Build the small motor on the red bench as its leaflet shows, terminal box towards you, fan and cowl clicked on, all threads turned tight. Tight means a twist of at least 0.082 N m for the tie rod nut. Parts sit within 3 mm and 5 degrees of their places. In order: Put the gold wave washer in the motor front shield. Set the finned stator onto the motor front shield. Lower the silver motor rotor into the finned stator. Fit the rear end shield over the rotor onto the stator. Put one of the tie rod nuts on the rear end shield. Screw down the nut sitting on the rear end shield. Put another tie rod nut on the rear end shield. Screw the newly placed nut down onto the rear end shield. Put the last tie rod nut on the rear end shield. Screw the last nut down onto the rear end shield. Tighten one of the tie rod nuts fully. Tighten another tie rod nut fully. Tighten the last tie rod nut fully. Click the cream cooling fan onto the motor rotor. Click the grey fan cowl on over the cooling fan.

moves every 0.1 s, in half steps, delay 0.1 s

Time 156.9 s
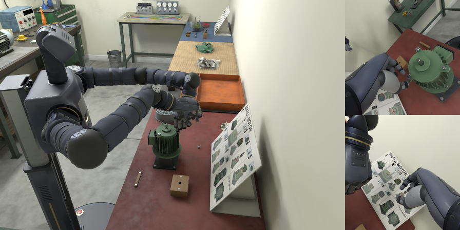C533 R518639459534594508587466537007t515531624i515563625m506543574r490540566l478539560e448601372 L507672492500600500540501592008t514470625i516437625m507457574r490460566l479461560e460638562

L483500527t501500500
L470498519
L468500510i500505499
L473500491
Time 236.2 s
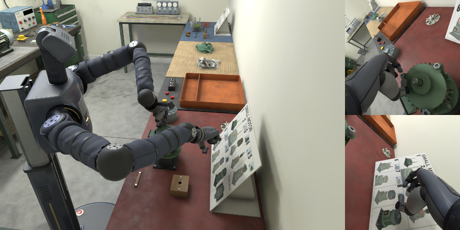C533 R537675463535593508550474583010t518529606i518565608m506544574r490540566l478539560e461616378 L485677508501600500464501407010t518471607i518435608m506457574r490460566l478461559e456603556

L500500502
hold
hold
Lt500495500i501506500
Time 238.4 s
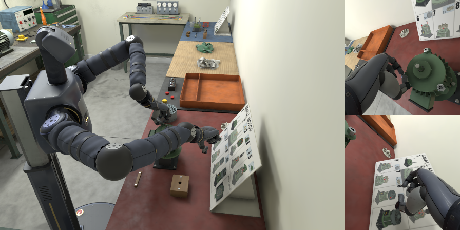C533 R537675463536593508550474583010t518529606i518565608m506544574r490540566l478539560e461616378 L485676509500600500418500443000t524464606i518441609m507457565r490459558l479460553e451601569

hold
L502500498
Lr500499499l500499499
hold
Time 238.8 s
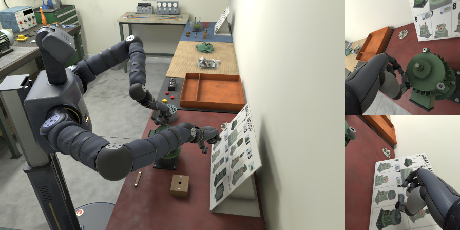C533 R537675463536593508550474583010t518529606i518565608m506544574r490540566l478539560e461616377 L485676509500600500417500444000t524463606i518441609m507456563r490458556l478459552e451601569

hold
Lt498481487i505523483
Lt499495497i501507497
Lt500501500i500499500
Lt500502500i500497500
Lt500504500i499496500
Lt499506500i499495499m500500501r500501501l500501501
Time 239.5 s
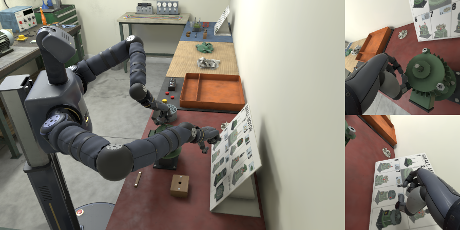C533 R537675463535593508550474583010t518529606i518565608m506544574r490540566l478539560e461616377 L486676508500600500417500444003t524465606i518439609m507456563r490457556l478458551e451601569

Lt497505500m500501505r500503503l500502503
Lt496503500i500498499m500500506r500502506l501503504
Lt496501500m500500506l501502506
Lt497500500m500500506r500500503
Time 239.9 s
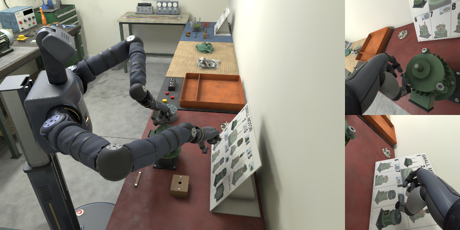C533 R537675463535593508550474583010t518529606i518565608m506544574r490540566l478539560e461616377 L485676508500600500417500444010t520471606i517435608m507456568r490460560l478461554e451601569

L500500500500496500500r500500502l501500503
L500500500500482500500t499500500m500500503r500500502
L500502498500468500500r500500502l500500502
L501502496500458500500r500500502
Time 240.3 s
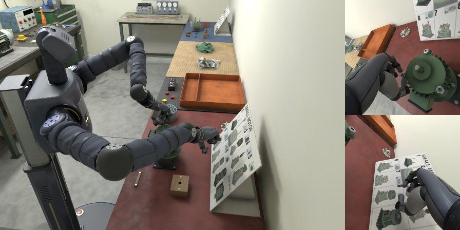C533 R537675463535593508550474583010t518529606i518565608m506544574r490540566l478539560e461616377 L486676509500600500422500437010t518471606i517435608m507456573r490460563l479461558e452601568

L500500498500454500500r500500502l500500501
L498498500500456500500r500500502
L498500500500462500500
L498500500500470500500e504500476
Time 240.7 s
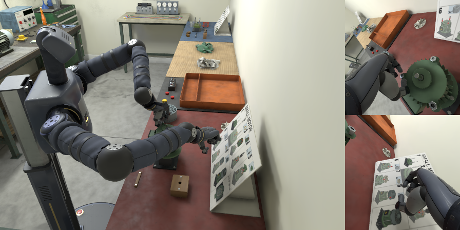C533 R537675463535593508550474583010t518529606i518565608m506544574r490540566l478539560e461616377 L485677508500600500446499416010t518471606i517435608m507456574r490460566l478461559e454603561

L500500500502478500500m500500501
hold
hold
L500500502500500500500
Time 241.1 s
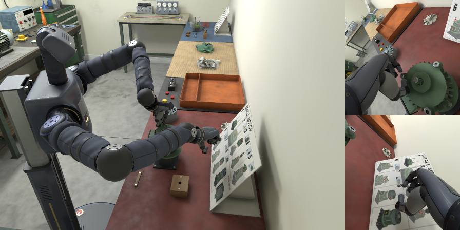C533 R537675463535593508550474583010t518529606i518565608m506544574r490540566l478539560e461617377 L486677508499600500458500409010t518471606i517435608m507456574r490460566l478461559e455603558

hold
Lt500495500i501506500
hold
Li501506499
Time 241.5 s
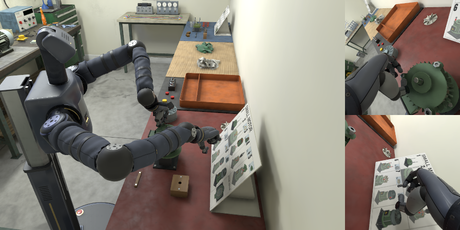C533 R537675463535593508550474583010t518529606i518565608m506544574r490540566l478539560e461617377 L485677508499600500458500409006t518468606i518438608m507456574r490460566l478461559e455603558

Li500506499
Li500503500
Lt500496497i501507496m500500499r500500499
Lt502483489i504517487m500500497r500500497l501499498
Lt504474480i507525478
L498498498500504500500t504473480i507526477m500500497r500500497l501500497
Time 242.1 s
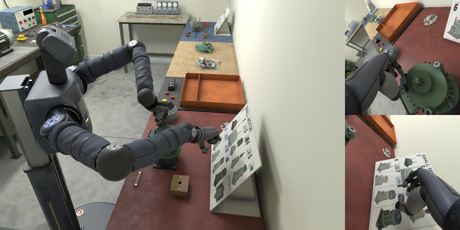C533 R537675463535593508550474583010t518529606i518565608m506544574r490540566l478539560e461617377 L486677508499600500458500409001t518465606i518442608m507456573r490460565l479461559e455603558

L498500500498518500500t504471478i507528476m500500497r500500497l500500498
L500500500498534498500m500500497l500500498
L500500500498548498500m500500497r500500497l500500498
L502500500500554500500i508529475m500500497l501499498
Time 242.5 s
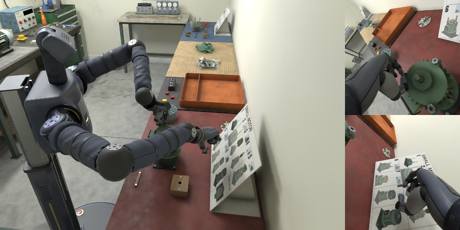C533 R537675463535593508550474583010t518529606i518565608m506544574r490540566l478539560e461617377 L485677508500600500446500416000t519464606i518442608m507456569r490460561l479460556e454602560

L502502500500552500500i508530474m500500497r500499497l501499498
L504502501500546500500e485492534
L504502499500538500500i508530473m500500497r500499498l500500498
L502502498500528500500
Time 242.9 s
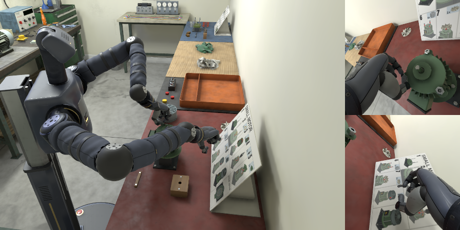C533 R537675463536593508550474583010t518529606i518565608m506544574r490540566l478539560e461617377 L485676509500600499420500440000t523463606i518441609m507456566r490459558l479459553e452601568

L502502498500514500500
Lt498473478m500499499r499499499l500499499
hold
hold
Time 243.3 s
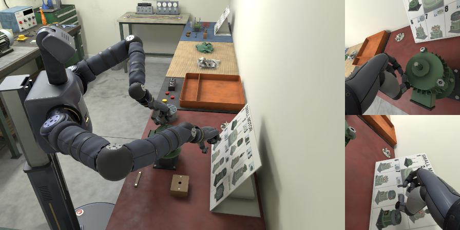C533 R537675463536593508550474583010t518529606i518565608m506544574r490540566l478539560e461617377 L485676508500600500413500451000t524463606i518441609m507456563r490459557l478459552e450601571

L500500500i508531472r500499499
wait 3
Lt497479484i506526480
Lt498492496i502510495
L502502500t500501500i500499500
Lt500502500i500498500
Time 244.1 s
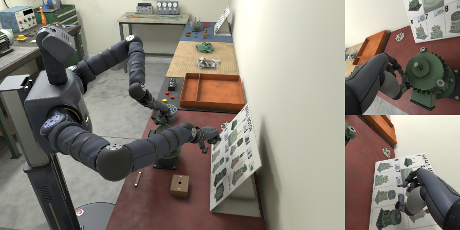C533 R537675463535593508550474583010t518529606i518565608m506544574r490540566l478539560e461617377 L486676508500600499413500451000t523464606i518441609m507455563r490458556l478458551e450601571

L500502500t500503500i499496500
Lt500504500i499495500
Lt497506500i499495499m500501505r500500503l500501501
Lt496504500i500497499m500502507r500501504l501502505
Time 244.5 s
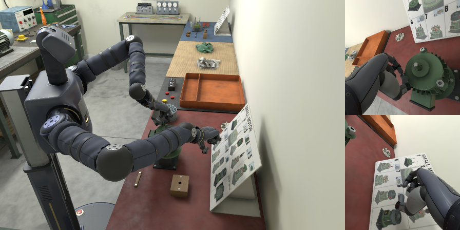C533 R537675463535593508550474583010t518529606i518565608m506544574r490540566l478539560e461617377 L486677508500600500413500451005t523467606i518437609m507455563r490458556l478458551e451601571

Lt496503500i500499499m500502508r500500505l500501504
Lt497501500m499500506r500500504l500501503
Li500501500r500500504l500500502
Lm500499502r500500502
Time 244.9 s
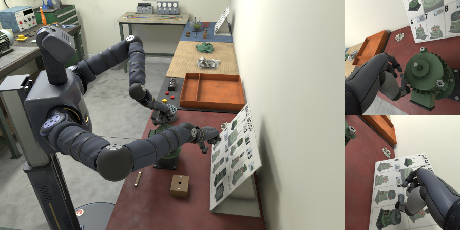C533 R537675463535593508550474583010t518529606i518565608m506544574r490540566l478539560e461617377 L486677508500600500413500451010t519471606i517435608m507457572r490458561l478460555e451601571

Lt499500500r500500502l501500502
Lm500500501
L500496500l500500502
L500478500500494500500r500501501
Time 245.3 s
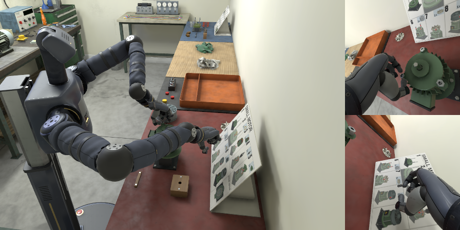C533 R537675463535593508550474583010t518529606i518565608m506544574r490540566l478539560e461617377 L486677508500600500413500451010t518471606i517435608m506457574r490458564l479460558e451601571

L500462500500486500500
L498462500500470500500r500501501
L498474500500454500500r500501501
L498492498500444500500l501501501e513494454
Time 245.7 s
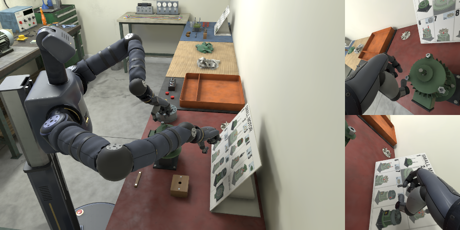C533 R537675463536593508550474583010t518529606i518565608m506544574r490540566l478539560e461617377 L486670509500600499422500438010t518471606i517435608m506457574r490459565l478460559e450598569

L498506498500444500500e515502452
L498514498502452500500
L498520500500464502500
L500522502500478502500
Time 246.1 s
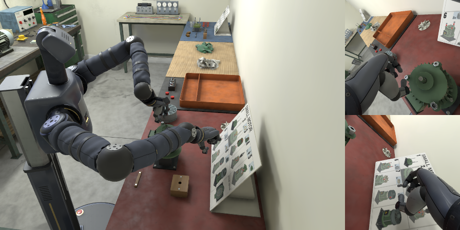C533 R537675463535593508550474583010t518529606i518565608m506544574r490540566l478539560e461616377 L485671508500600500451500413010t518471606i517435608m506457574r490460566l479461560e453599560

L500522502
L500520500500498500500
L500518500
L500510500
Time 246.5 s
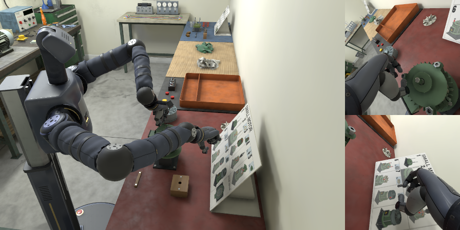C533 R537675463535593508550474583010t518529606i518565608m506544574r490540566l478539560e461616377 L485676508500600500457500410010t518471606i517435608m506457574r490460566l479461560e455602558

hold
hold
Lt500495500i501505500
hold
Li501505500
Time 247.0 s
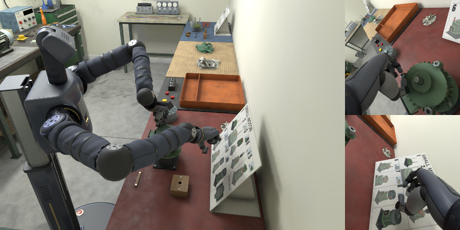C533 R537675463535593508550474583010t518529606i518565608m506544574r490540566l478539560e461616377 L485677508500600499457500410005t518468606i518439608m506457574r490460566l479461560e455603558

Lt500498500i500505500
Li500505500
Li500500499
Lt501491495i502511493m500500499r500500499l500499499
Lt503479486i505521484m500500497r500500497l500500497
Lt504472479i507527477l501500497
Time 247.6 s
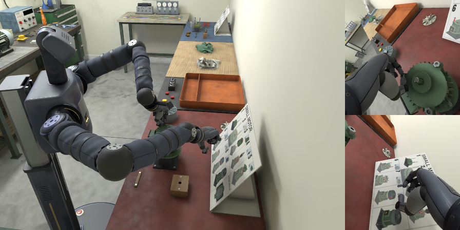C533 R537675463535593508550474583010t518529606i518565608m506544574r490540566l478539560e461616377 L485677508500600499457499410001t518465606i518442608m506457574r490460566l479461560e455603558

Lt504473479m500500497r500500497l501500497
L500500500500508500500t504471478i507529476m500500497r500500497l501499497
L500500500502522500500m500500497r500500497
L502500500502536500500i507529475m500500497r500500497l500500498
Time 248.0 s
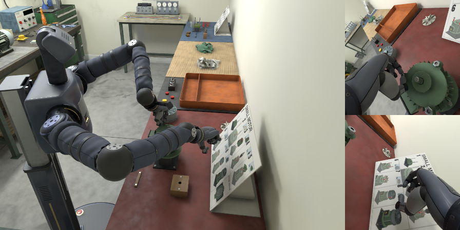C533 R537675463535593508550474583010t518529606i518565608m506544574r490540566l478539560e461616377 L485677508500600500455500411000t518464606i518441608m506457570r490460562l479461556e455602559

L502502502500550500500t504473477m500500497r500500497l500500498
L504502503500558500500e484488542
L504502501500562500500i508530474m500500497r500499498l500499498
L506502499500564500500
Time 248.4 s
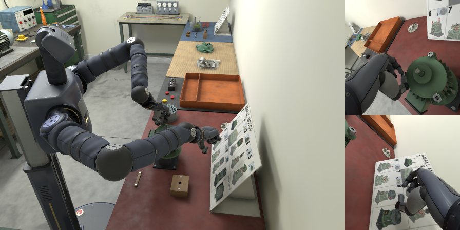C533 R537675463536593508550474583010t518529606i518565608m506544574r490540566l478539560e461617377 L485676508500600500428500431000t521464606i518441609m506457566r490460559l479460553e453601565

L506502499500564500500
L507502497500562500500t499473477m500499499r499499499l500499499e478500553
L505502497500556500500
L504502499500546500500
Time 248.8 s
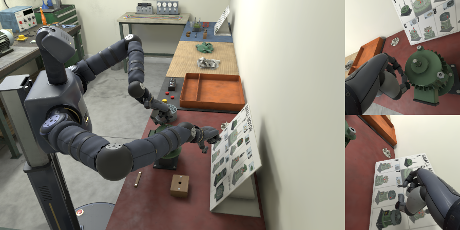C533 R537675463536593508550474583010t518529606i518565608m506544574r490540566l478539560e461617377 L486676509500600501405500470000t523464606i518441609m506456564r490459557l478459552e448600576

L504502499500534500500i508530473m500499499r500499499
L502500498500522500500
hold
Lt498474478r500499499
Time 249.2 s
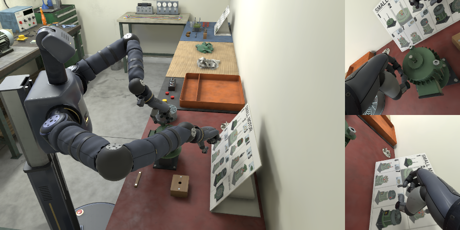C533 R537675463536593508550474583010t518529606i518565608m506544574r490540566l478539560e461617377 L486677509501600501400501496000t523463606i518441609m506455563r490458556l478459551e445602582

hold
hold
L504500499500518500500
L504500499500534502500e484506530
L504500501498538500500
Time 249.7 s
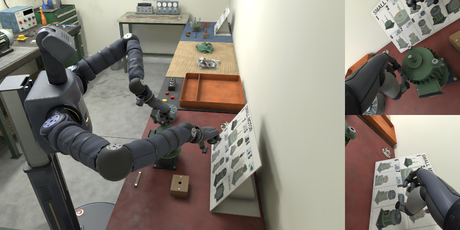C533 R537675463536593508550474583010t518529606i518565608m506544574r490540566l478539560e461617377 L486677508500600501400500502000t523463606i518441608m506455562r490457556l478459551e445602584

L504500501498532500500t497474478
L502500500500518500500
hold
L502500500500502500500
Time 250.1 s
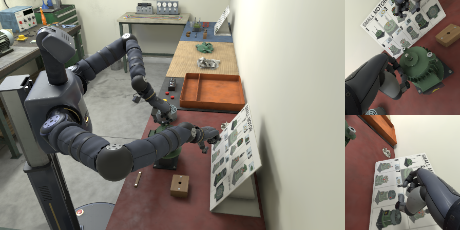C533 R537675463536593508550474583010t518529606i518565608m506544574r490540566l478539560e461617377 L486676508500600500403500524000t524462606i518441608m506455562r490457556l478459551e442604589

hold
Lt496474478i507531472
Lt499480486i506525481
Lt498492496i502510495
Lt500501500i500499500
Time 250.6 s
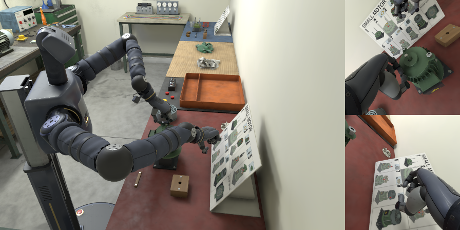C533 R537675463536593508550474583010t518529606i518565608m506544574r490540566l478539560e461617377 L486676508501600500403501524000t523463606i518441609m506455562r490457556l478459551e442604589

L502502502t500502500i500497500
Lt500503500i499495500
Lt500504500i499495500
Lt497508501m500501505r500500503l500500503
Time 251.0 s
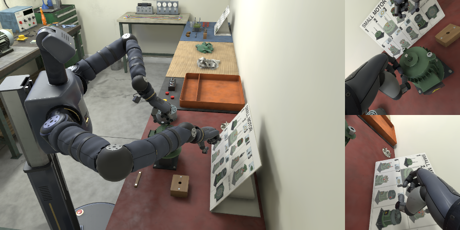C533 R537675463535593508550474583010t518529606i518565608m506544574r490540566l478539560e461617377 L486677508501600500403500524003t523465606i518439609m506455562r490457556l478459551e442604589

Lt496505500i500498499m500502507r500501503l500501503
Lt495503500m500501508r500502507l501502506
Lt497500499m500500506r500501503l500501504
Lm500500505r500500502
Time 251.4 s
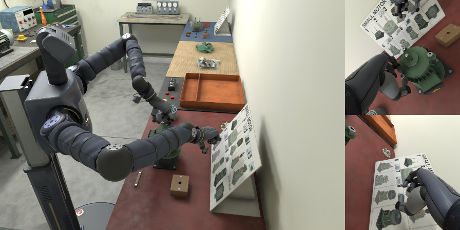C533 R537675463535593508550474583010t518529606i518565608m506544574r490540566l478539560e461617377 L486677508500600500403500524010t520471607i518435608m506457569r490459560l478460554e442604590

Lr500500502l500500502
hold
Lr500500502
Lt499500500r500500502l501500501
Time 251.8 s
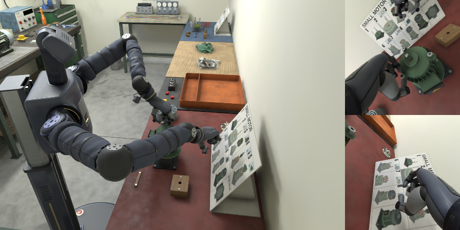C533 R537675463535593508550474583010t518529606i518565608m506544574r490540566l478539560e461617377 L486677508500600500403500524010t518471606i518435608m506457574r490459563l478460558e442604590

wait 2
R483492515500498502500 L500476500r500501501l500501501
R465482532499498504500 L501452504e481466503
R446474547499498506500 L509440516501498496500e473464513
R434472559496498509500 L521442528500498492500
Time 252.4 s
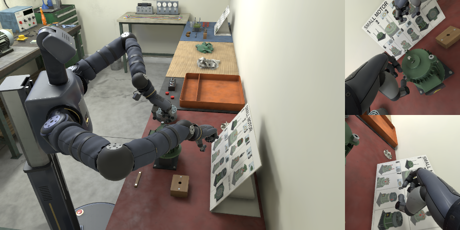C533 R534673466534594508549475583010t518529606i518565608m506544574r490540566l478539560e461616378 L487672509500600500403500524010t517471606i518435608m506457574r490460566l479461560e440601590

R426472567495496513500 L536452548498496487500
R425474571495494517500 L549464564499496484500
R425482573496494522500e522462545 L558476578500494478500
R423488573494492523500e525462552 L566484584499492473500
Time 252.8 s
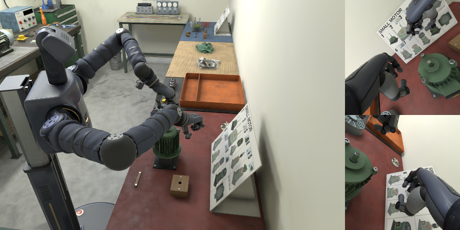C533 R518668479525597506549482585010t518529606i518565608m506544574r490540566l478539560e464610383 L494661518509600500403509522010t517471606i518435608m506457574r490460566l478461560e433599596

R423492573494492523500e524466555 L565490586499492471500
R423490571494492521500e523470559 L565492586501492474500
R426490567495494517500e520472557 L560492579500494478500
R434492561497496514500e518476556 L554494567501496486500
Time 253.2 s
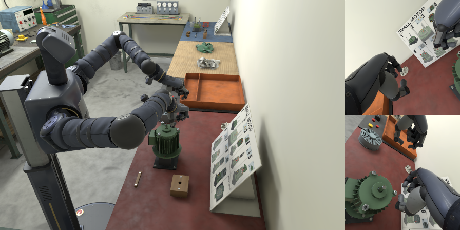C533 R501665495509600503546494588010t518529606i518565608m506544574r490540566l478539560e469603395 L509658536528596501405528516010t517471606i518435608m506457574r490460566l478461560e426605606

R446506549499498508500 L541496551500498492500
R458520537499498506500 L530494534501500494500
R474536521 L515498519
R488544512500500502500
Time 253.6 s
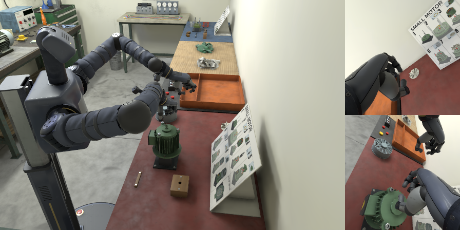C533 R488667506502600500545499590010t518529606i518565608m506544574r490540566l478539560e473599405 L519657548536593501408535515010t517471606i518435608m506457574r490460566l478461560e424608609

R495540503500500502500
R498530500
R500522498
R500516500
